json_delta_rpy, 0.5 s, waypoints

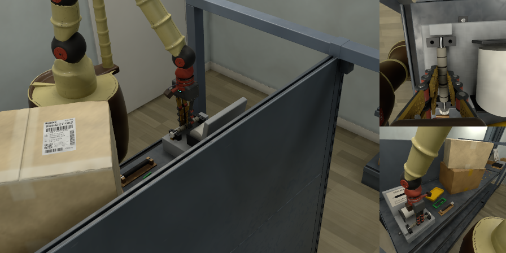R 437 216 95, -1 0 -100, 100 5 -1, 17. Camera 1644 -802 1236, -61 52 -59, 67 74 -5

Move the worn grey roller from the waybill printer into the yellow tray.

{"arm": {"position": {"x": 0.7, "y": -1.1, "z": 19.0}, "grip": 0.01}}
